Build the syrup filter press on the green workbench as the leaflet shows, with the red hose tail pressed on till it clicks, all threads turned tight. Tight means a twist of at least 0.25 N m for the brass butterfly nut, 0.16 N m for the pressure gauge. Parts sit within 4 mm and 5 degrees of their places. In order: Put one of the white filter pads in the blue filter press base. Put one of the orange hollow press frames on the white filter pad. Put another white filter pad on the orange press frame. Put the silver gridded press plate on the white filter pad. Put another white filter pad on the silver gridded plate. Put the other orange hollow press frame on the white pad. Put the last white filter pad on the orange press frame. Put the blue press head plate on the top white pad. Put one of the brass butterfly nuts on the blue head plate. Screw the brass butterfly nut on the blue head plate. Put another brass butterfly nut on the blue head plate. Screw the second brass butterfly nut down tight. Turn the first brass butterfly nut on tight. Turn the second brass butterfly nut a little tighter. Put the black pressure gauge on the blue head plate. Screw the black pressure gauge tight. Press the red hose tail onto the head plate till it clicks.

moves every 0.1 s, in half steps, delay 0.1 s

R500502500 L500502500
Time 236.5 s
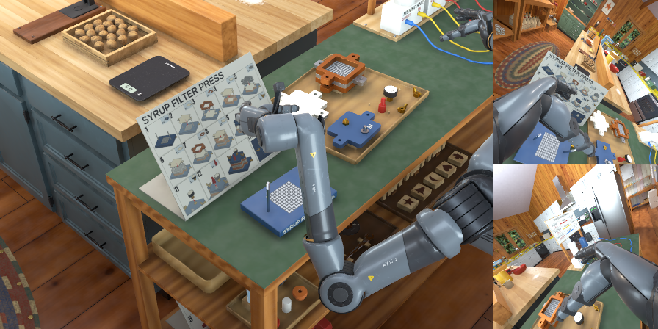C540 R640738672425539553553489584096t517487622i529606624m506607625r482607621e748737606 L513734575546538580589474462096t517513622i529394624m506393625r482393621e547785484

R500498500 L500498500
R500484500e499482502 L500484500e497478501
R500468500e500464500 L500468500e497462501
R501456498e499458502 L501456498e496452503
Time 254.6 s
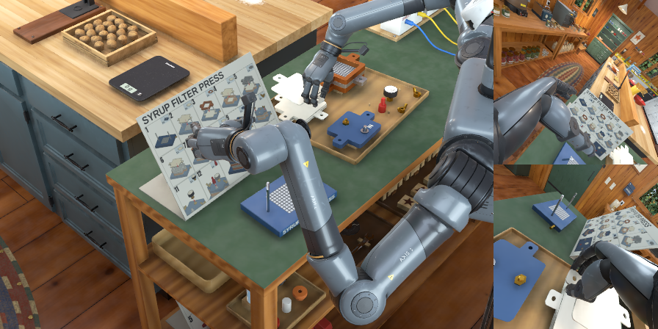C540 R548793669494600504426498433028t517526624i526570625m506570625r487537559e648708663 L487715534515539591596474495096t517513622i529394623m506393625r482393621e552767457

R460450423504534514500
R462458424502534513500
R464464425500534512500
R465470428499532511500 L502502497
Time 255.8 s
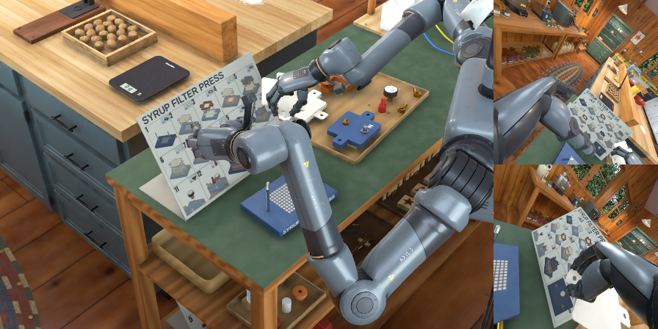C540 R519772620477597506403477509028t517526624i526570625m506570625r487537559e631721665 L487715534515539591596474495096t517513622i529394623m506393625r482393621e552767457

R456494423489534499500
R456498423490536494500
R456504423490536492500
R456508423491534491500
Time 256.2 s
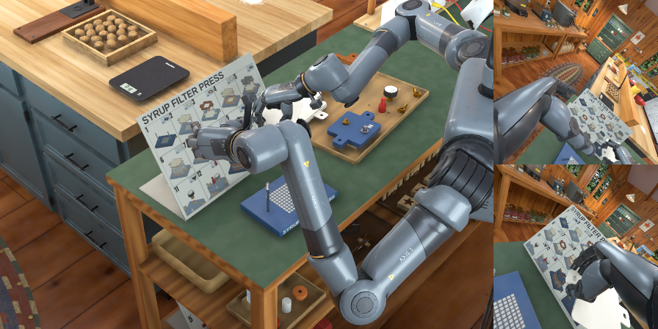C540 R511771606482598503408482534028t517526624i526570625m506570625r487537559e607730657 L487715534515539591596474495096t517513622i529394623m506393625r482393621e552767457

R456514423493534492500e416514449
R456518423494534490500e419512439
R456522423495534488500e424512430
R458526427496532486500e434504429
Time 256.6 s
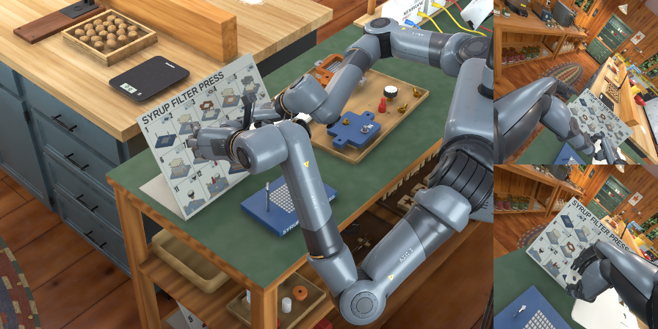C540 R501775589491600501419492558028t517526624i526570625m506570625r487537559e585734640 L487715534515539591596474495096t517513622i529394623m506393625r482393621e552767457

R460528432498530487500e444504428
R467522445499526490500e463502443
R478516461499518493500e481504464
R489510478499510497500
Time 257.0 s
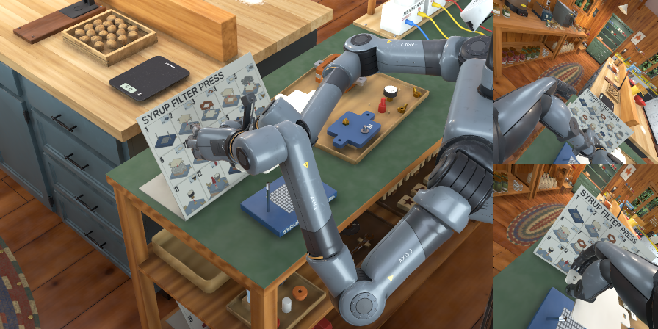C540 R494780577500600501431499573028t517526624i526570625m506570625r487537559e574734623 L487715534515539591596474495096t517513622i529394623m506393625r482393621e552767457

hold
R502500497
hold
R500502496
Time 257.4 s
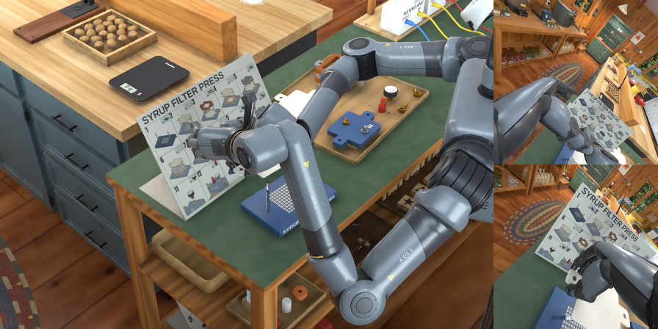C540 R494780577500600500433500574028t517526624i526570625m506570625r487537559e573734621 L487715534515539591596474495096t517513622i529394623m506393625r482393621e552767457

L500502496
R501502494 L501502498499500502500
L501502507495500504500e476474507
L498502515490498506500e471464502
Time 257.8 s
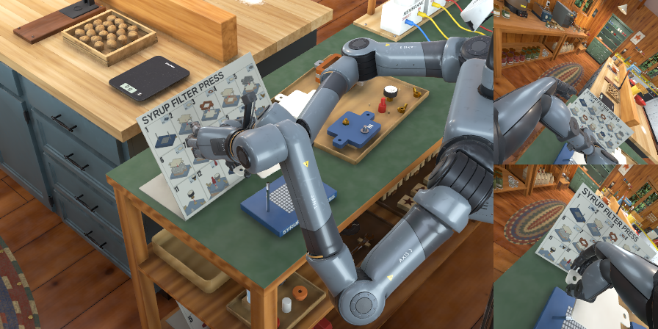C540 R494781576500600500433500574028t517526624i526570625m506570625r487537559e573735621 L487715535515541590597475495096t517513622i529394623m506393625r482393621e551766456

L497502521485498510500e468458500
L496504528483498514500e466452499
L495508529480496516500e465444497
L492514530476496519500e466436495
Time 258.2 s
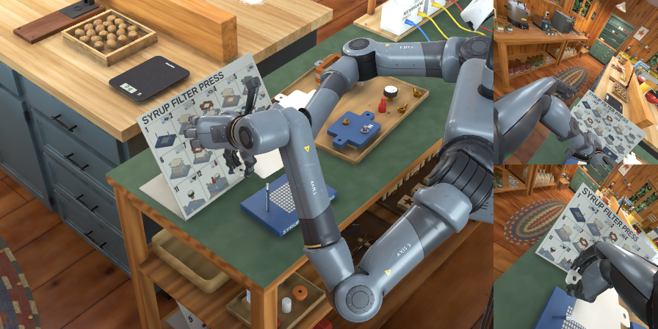C540 R494781576500600500432500574028t517526624i526570625m506570625r487537559e573735621 L485716542508554584599485500096t517513622i529394623m506393625r482393621e549758452

L490520526475494520500e467430493
L485526519471492523500e470426492
L480534507468492525500e472420493
L475540495468492525500e477418492
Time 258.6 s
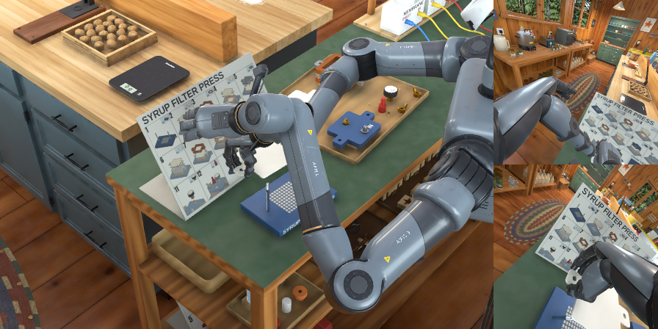C540 R494781576500600500432500574028t517526624i526570625m506570625r487537559e573734621 L480723547491574566600505507096t517513622i529394623m506393625r482393621e547743444

L470544479468492525500e483418493
L465546460468490525500e489418496
L461550439466490524500e496424495
L460550420466490524500e502438497
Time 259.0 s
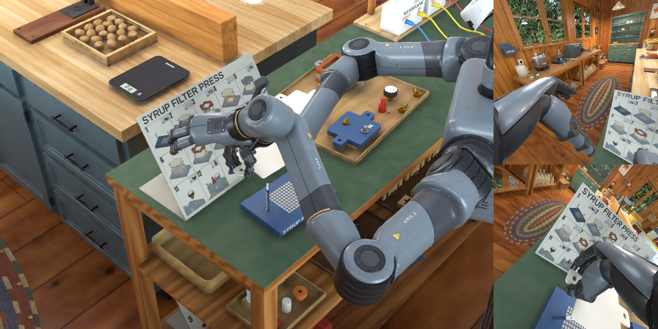C540 R494781576500600500432500574028t517526624i526570625m506570625r487537559e573734621 L473733540475585546597524510096t517513622i529394623m506393625r482393621e552723436

L459548404468488521500e504446500
L463546390470488518500e508458498
L468542377471488516500e514464496
L477542368474488511500e516474495
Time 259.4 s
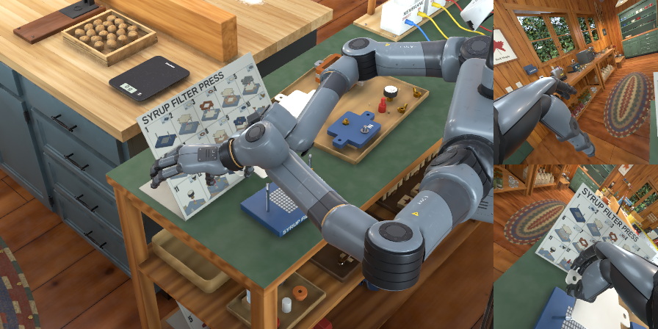C540 R494780576500600500432500574028t517526624i526570625m506570625r487537559e573734621 L464742517459589522591540510096t517513622i529394623m506393625r482393621e562707430

L485540366476486507500e520480493
R501500498 L493538368479486504500e519484495
L501532375482488504500e520490493
L509532381486488501500
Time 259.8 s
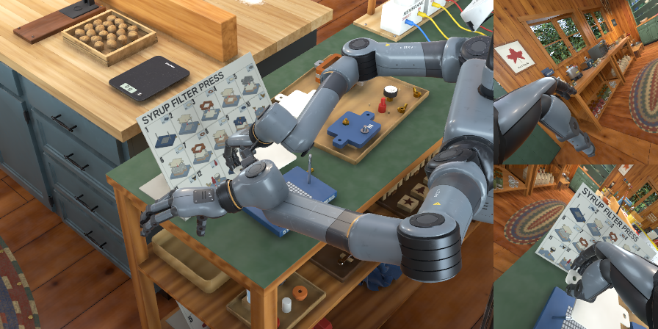C540 R494780577500600500432500574028t517526624i526570625m506570625r487537559e573734622 L462749489454589503588545511096t517513622i529394623m506393625r482393621e574700426

L515530391489490499500
L516526406491490500500
L516522422494492499500e507508495
L514518442497494498500
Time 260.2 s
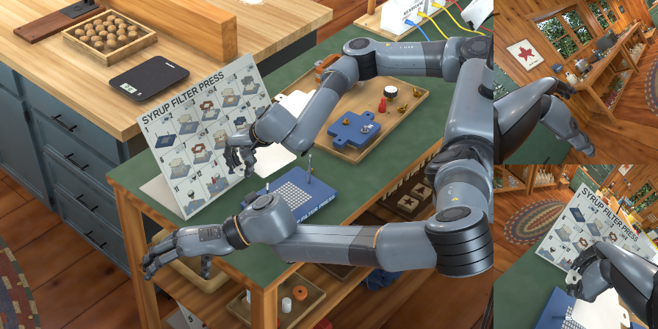C540 R494781577500600500432500574028t517526624i526570625m506570625r487537559e573735622 L466754467455589493588545515096t517513622i529394623m506393625r482393621e584697424

L511512460497496501500
L507512474
L502504488500498500500
L501504494
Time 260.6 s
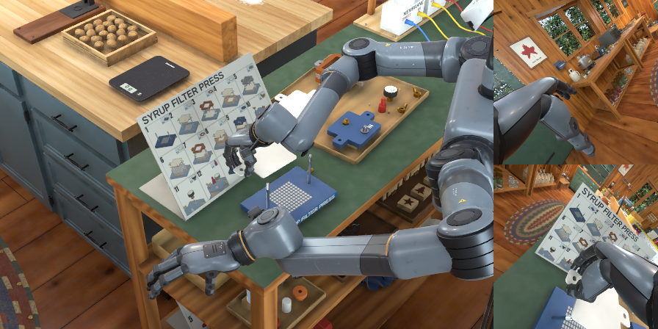C540 R494781577500600500432500574028t517526624i526570625m506570625r487537559e573735622 L467755463455589491588545516096t517513622i529394623m506393625r482393621e586697423

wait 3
R500500496
L501504494
R500502496 L501506494
L501506494
hold
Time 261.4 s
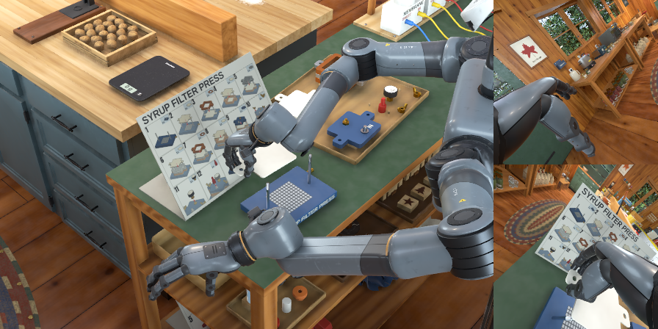C540 R494781576500600500432500574028t517526624i526570625m506570625r487537559e573735621 L467755463456589491588545516096t517513622i529394623m506393625r482393621e586697423

hold
R519506495501498498500
R536512493
R548514492
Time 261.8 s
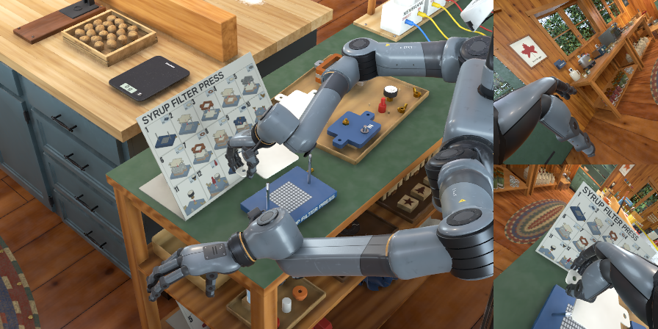C540 R498782576500600501432500573028t517526624i526570625m506570625r487537559e574736623 L467756463456589491588545516096t517513622i529394623m506393625r482393621e587697423

R553516491502498501500
R554518489e529510543
R550520489501498498500
R530522491501498498500
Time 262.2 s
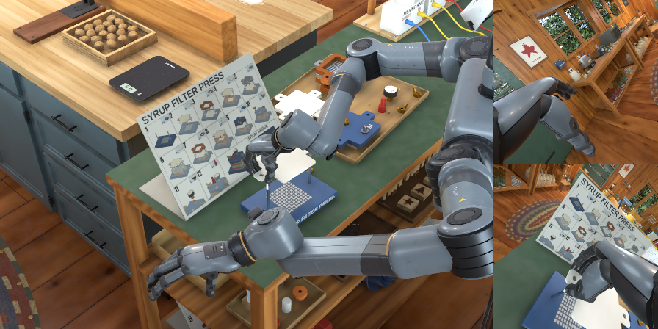C540 R510786575500600501430499572028t517526624i526570625m506570625r487537559e578739628 L468755463456589491588545516096t517513622i529394623m506393625r482393621e586696423

R512522495
R503514495 L498504495
hold
hold
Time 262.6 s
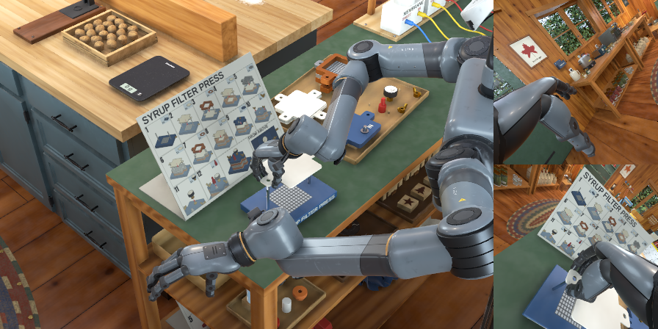C540 R511788574500600502430499572028t517526624i526570625m506570625r487537559e578740628 L467755463456589491588545516096t517513622i529394623m506393625r482393621e586696423

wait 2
R497502496
R499504497 L499504497
R502508497
R502510497
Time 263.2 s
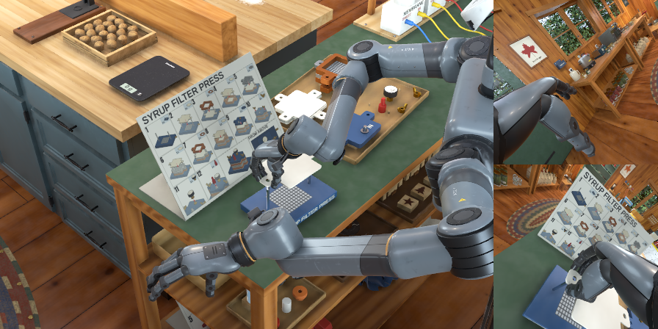C540 R511789574500600502430499572028t517526624i526570625m506570625r487537559e578741628 L467756463456589491588545516096t517513622i529394623m506393625r482393621e586696423

R500510496
R500510496
R500510496
R502508497
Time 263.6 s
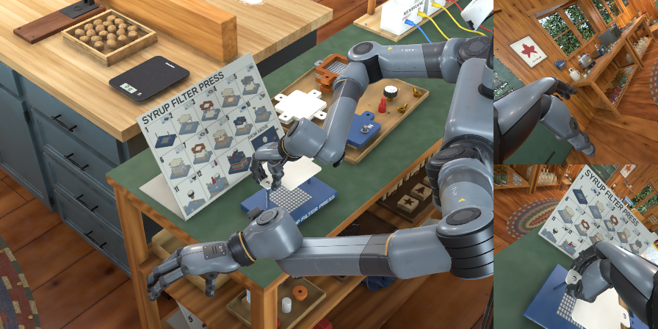C540 R510790574500600502430499572028t517526624i526570625m506570625r487537559e579741628 L467756463456589491588545516096t517513622i529394623m506393625r482393621e586696423

hold
hold
R499502497
hold
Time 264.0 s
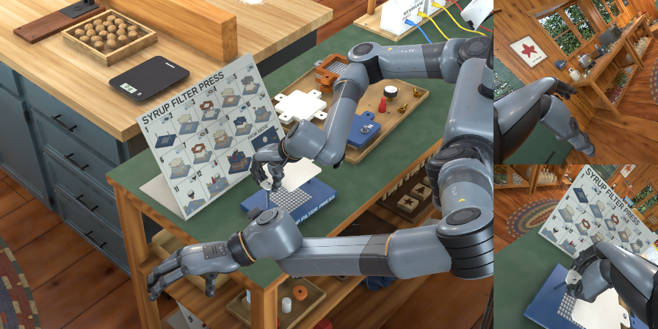C540 R510791575500600502430499572028t517526624i526570625m506570625r487537559e579742628 L467755463456589491588545516096t517513622i529394623m506393625r482393621e586696423

R500512496
R501530494499500502500
R500546496
R500558496e516516516
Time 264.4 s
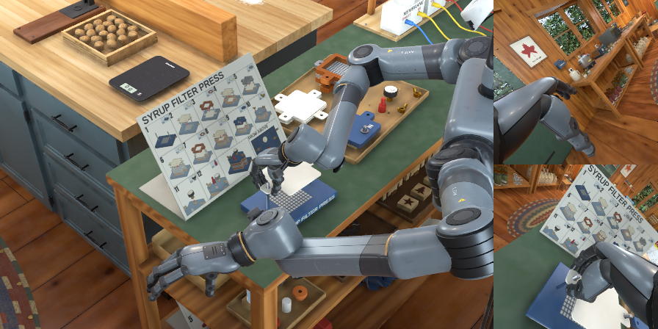C540 R510798574499600501430499572028t517526624i526570625m506570625r487537559e579744627 L467755463456589491588545516096t517513622i529394623m506393625r482393621e586696423

R500562496e516516516
R499558497e516518513
R502548497
R502532497
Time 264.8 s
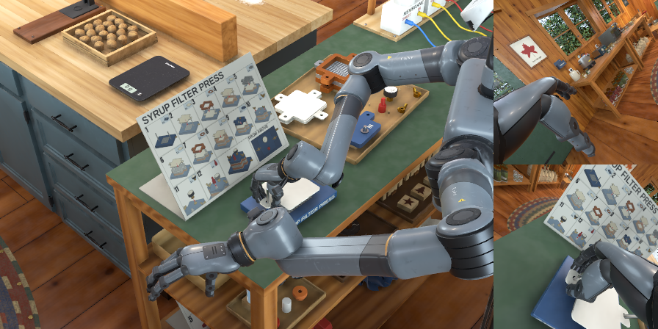C540 R510809574499600501430499572028t517526624i526570625m506570625r487537559e580749626 L467756463456589491588545516096t517513622i529394623m506393625r482393621e586696423

R502518497
hold
hold
hold
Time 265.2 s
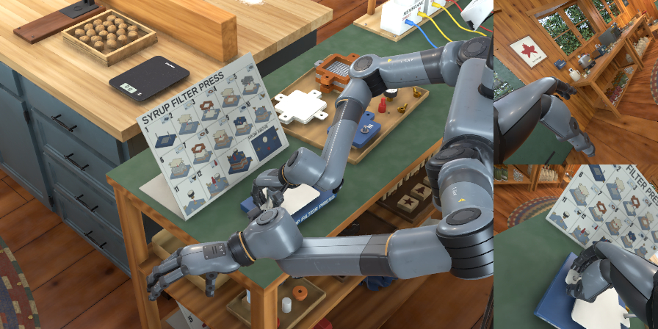C540 R510811574499600501430499572028t517526624i526570625m506570625r487537559e581750625 L467756463456589491588545516096t517513622i529394623m506393625r482393621e586696423

L501504494
R499502497
hold
R500502496
R500502496
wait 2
Rt501514497i499493499m500493498
Rt500499500i500499500m500499500
Ri500501500m500501500
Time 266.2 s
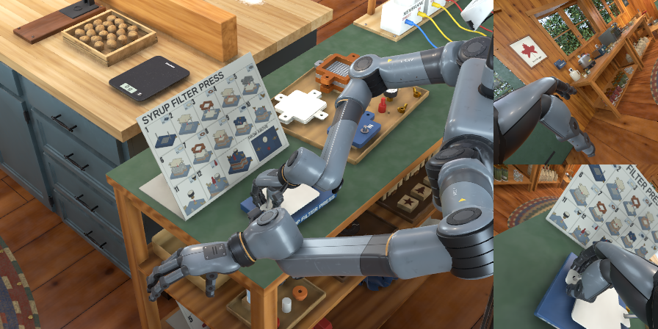C540 R510811574499600501430499572030t517524624i526571625m506570625r487537559e580750625 L467756463456589491588545516096t517513622i529394623m506393625r482393621e586696423

Rt500499500i500502500m500502500
Rt500499500i500503500m500502500
Rt500498500i500503500m500503500
Rt500491499i501507499m500508499r500501503
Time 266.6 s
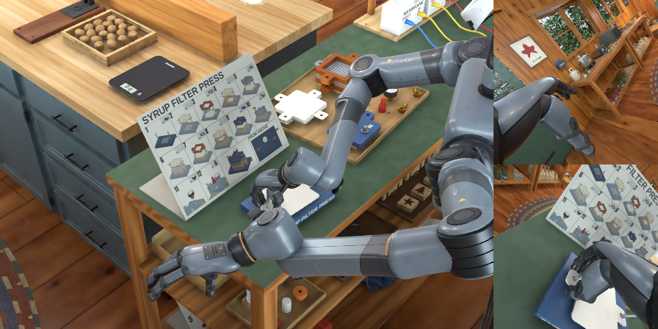C540 R510811574499600501430499572036t516522624i526574625m506574625r487537559e580750625 L467756463456589491588545516096t517513622i529394623m506393625r482393621e586696423

Rt500487499i501511499m500512499r500501504
Rt500487500i501511500m500512500r500501505
Rm500507500r500502504
Rr500502504
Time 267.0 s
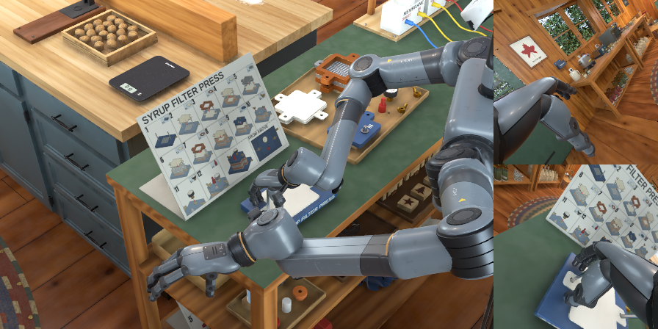C540 R510811574499600501430499572061t516508624i527586625m506586625r487539565e580750625 L467756463456589491588545516096t517513622i529394623m506393625r482393621e586696423

R501502498 L499502497
R501492498
R501474498
R499452497
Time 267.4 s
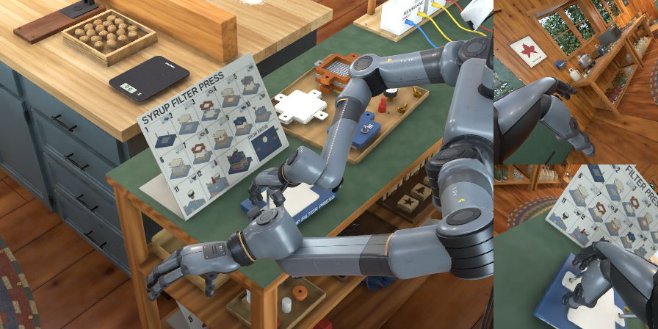C540 R510807574499600501430499572062t516507624i527586625m506586624r487540567e580749626 L467755463456589491588545516096t517513622i529394623m506393625r482393621e586696423

R499432497e504466530
R502420497e503460531
R502414497e504462530
R504420505501502503500e512466536
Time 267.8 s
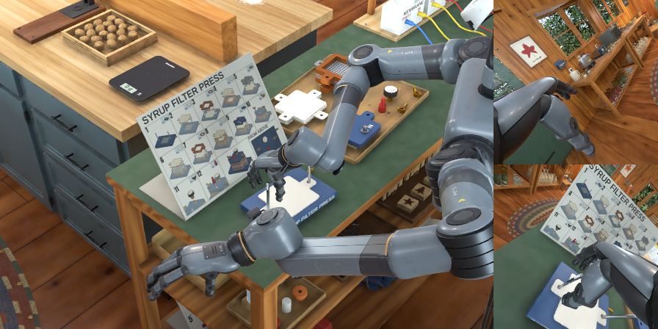C540 R510789574498600501430498572062t516507624i527586625m506586624r487540567e579741628 L467755463456589491588545516096t517513622i529394623m506393625r482393621e586697423

R511426522501506507500
R521446548499514513500 L502504497
R531478572499520522500
R537502587499522527500
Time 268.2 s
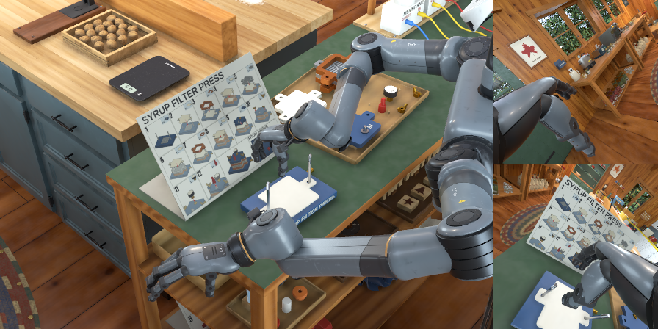C540 R515779587485599501440490579062t516507624i527586625m506586624r487540567e584739638 L467756463456589491588545516096t517513622i529394623m506393625r482393621e586697423

R541510591501524528500e590504584
R541510591502524526500e594496577
R539510590503526524500e594498566
R539512590504526523500e594494557 L500504491
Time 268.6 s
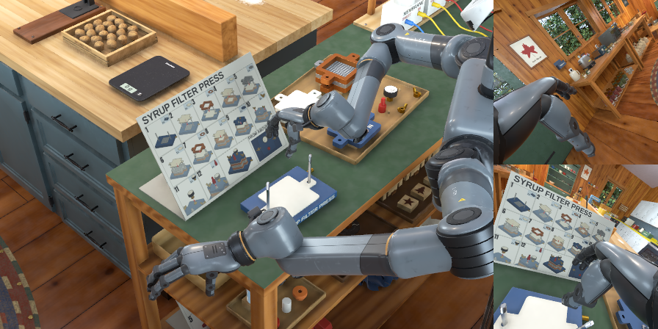C540 R522781607468595505457481588062t516507624i527586625m506586624r487540567e601740652 L467755463456589491588545516096t517513622i529394623m506393625r482393621e586696423

R538512592504526518500e593486551
R538512592503526515500e589484542
R537514594504528514500e585482536
R538514592503528511500e580480529
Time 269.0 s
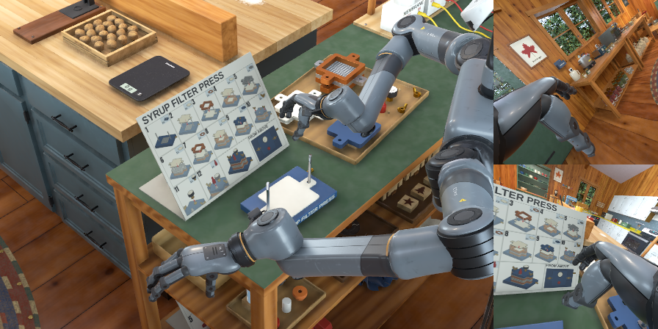C540 R530783631457589515481474595062t516507624i527586625m506586624r487540567e617738660 L467755463456589491588545516096t517513622i529394623m506393625r482393621e587696423

R538514592501528507500e574476523
R538514592500530504500e569472520
R535514593499530502500e558472514
R535516593497530496500e551466512
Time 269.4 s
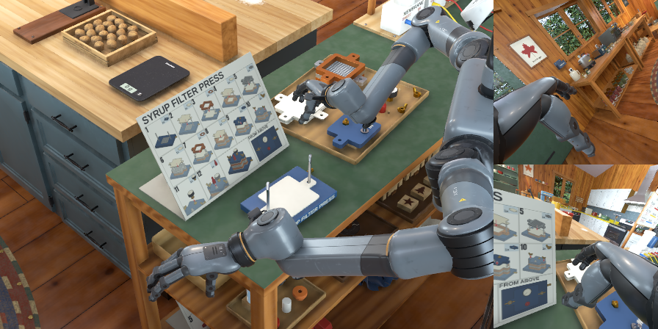C540 R537786651458588523500475597062t516507624i527586625m506586624r487540567e630734664 L467755462456589491588545516096t517513622i529394623m506393625r482393621e586696423

R537516594494530494500 L499504497
R537516594490530492500
R537516594488530489500
R535516593486530488500
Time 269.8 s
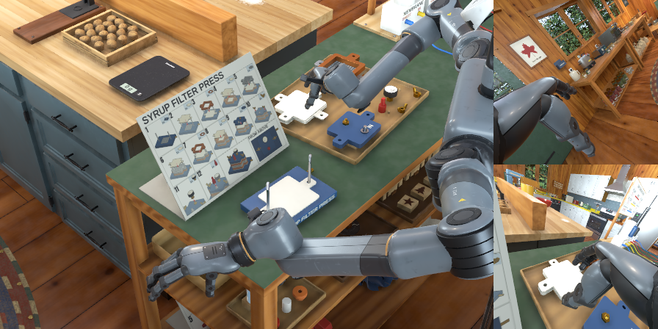C540 R546790676471592524524482596062t516507624i527586625m506586624r487540567e638728665 L467755463456589491588545516096t517513622i529394623m506393625r482393621e586696423

R535516590484530487500
R532514586484530487500e497488501
R533514585482528488500
R532514582482528488500
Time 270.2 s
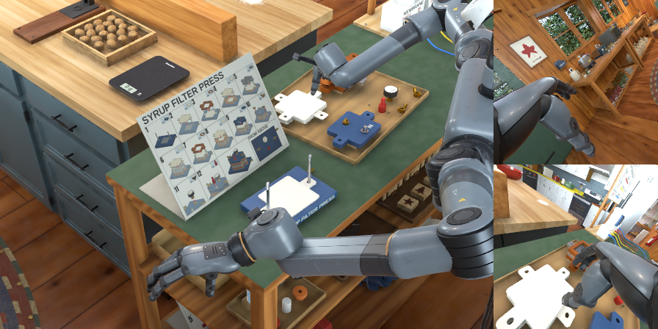C540 R553793693483597517541491591062t516507624i527586625m506586624r487540567e640724665 L467755463456589491588545516096t517513622i529394623m506393625r482393621e586696423

R532514579481528485500
R529514576481526485500
R526512569482524488500 L500504496
R520510555485518490500
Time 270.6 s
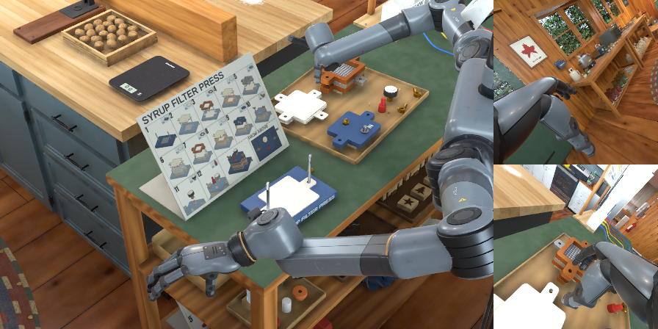C540 R560797713497600503560499580062t516507624i527586625m506586624r487540567e635727665 L467755463456589491588545516096t517513622i529394623m506393625r482393621e586696423

R516506537490512492500
R511504517495508497500
hold
R505498496
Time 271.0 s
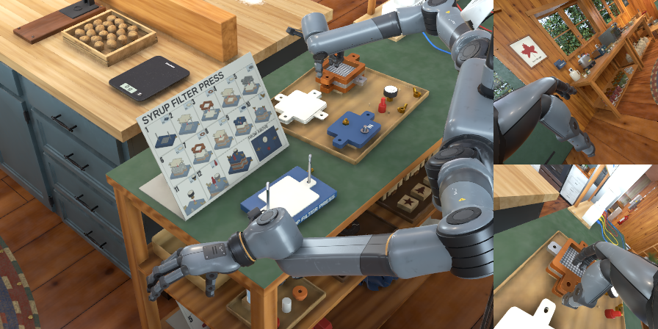C540 R561798717500600499563501577062t516507624i527586625m506586624r487540567e632728665 L467756463456589491588545516096t517513622i529394623m506393625r482393621e586696423

hold
R503500495
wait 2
R503500495
hold
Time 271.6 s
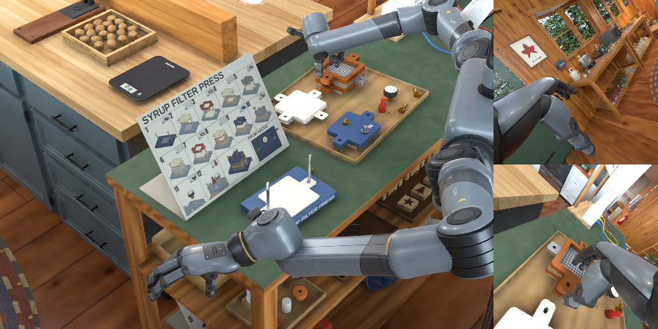C540 R561798717500600499563501578062t516507624i527586625m506586624r487540567e632728665 L467756463456589491588545516096t517513622i529394623m506393625r482393621e586696423

hold
R509516496
R515534497503500499500
R513538498e475524495
R506532497
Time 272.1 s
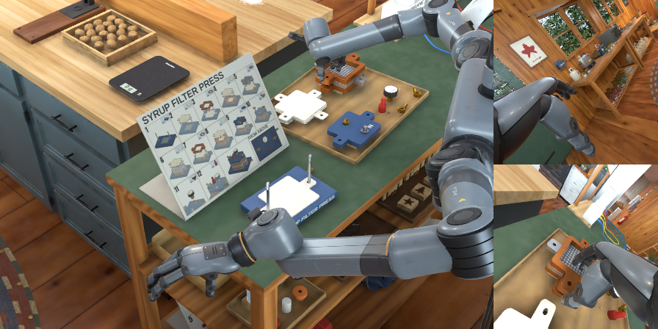C540 R563805717500600500563500578062t516507624i527586625m506586624r487540567e633730665 L467756463456589491588545516096t517513622i529394623m506393625r482393621e586696423

R505518496
hold
hold
R500498496
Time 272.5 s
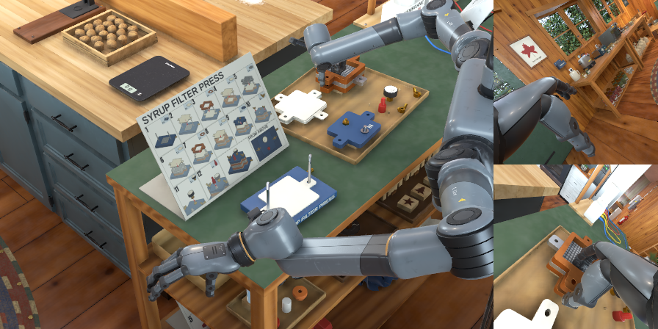C540 R563806717500600500563500578062t516507624i527586625m506586624r487540567e632730664 L467756463456589491588545516096t517513622i529394623m506393625r482393621e586696423

R500500496
hold
R503500495 L499504497
hold
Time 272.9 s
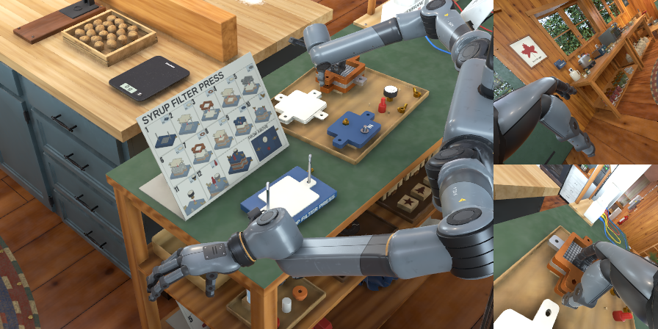C540 R563806717500600500563500578062t516507624i527586625m506586624r487540567e632731664 L467756463456589491588545516096t517513622i529394623m506393625r482393621e586697423

R505498496
R505498496
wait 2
Rt501505500i500496500m500494500
R503498495t501511500i499491500m500489500
Rt500511500i499490500m500488500
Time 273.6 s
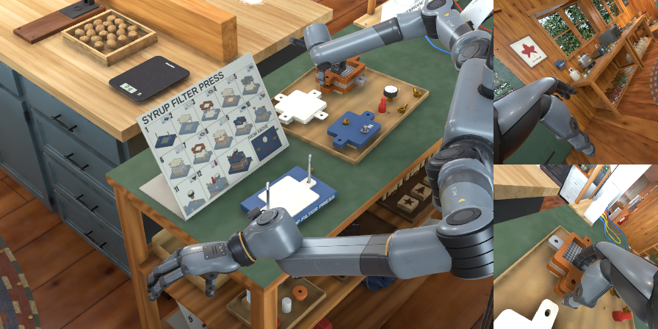C540 R563806717500600500563500578054t517511624i527582625m506581625r487540567e632730664 L467756463456589491588545516096t517513622i529394623m506393625r482393621e586697423

Rt500510500i499489500m500488500
Rt500498500i499491500m500499500
Rt501515498i500493499m500493498r500500499
Rt503533492i499487497m500486495r500500497
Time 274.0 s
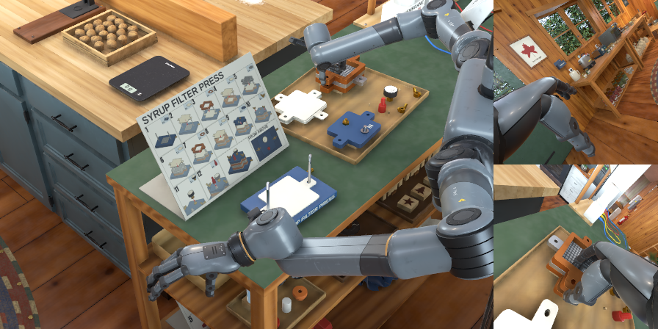C540 R564806717500600501563500578046t517512624i526575626m506576625r487540567e633730664 L467755463456589491588545516096t517513622i529394623m506393625r482393621e586697423

R501500494t505546485i499481495m500481493 L501504494
Ri499481495m500481493r500500497
Rt505545484i498476494m500477492r500500497
Rr500500497
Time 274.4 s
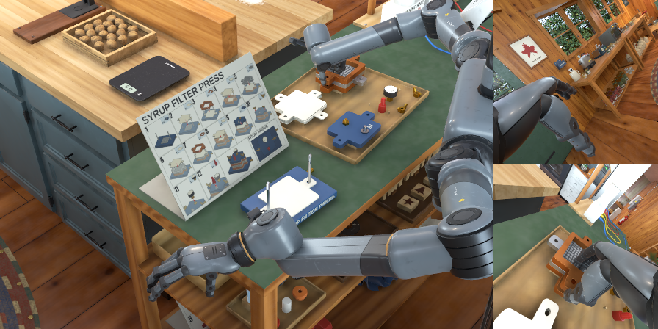C540 R563806717500600500563500578043t517516624i526576625m506575625r487540563e632730664 L467756463456589491588545516096t517513622i529394623m506393625r482393621e586696423

Rr500500497 L499502497
hold
Rt506544484r500497498
hold
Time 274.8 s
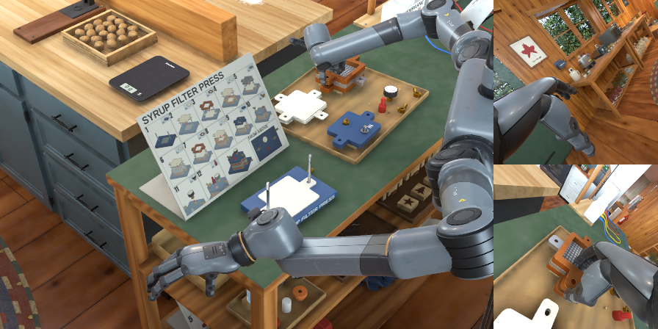C540 R563806717500600500563500578043t516516624i526575625m506575625r487540560e632730664 L467755463456589491588545516096t517513622i529394623m506393625r482393621e586697423

Ri498476493
hold
hold
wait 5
R503480495 L501504494
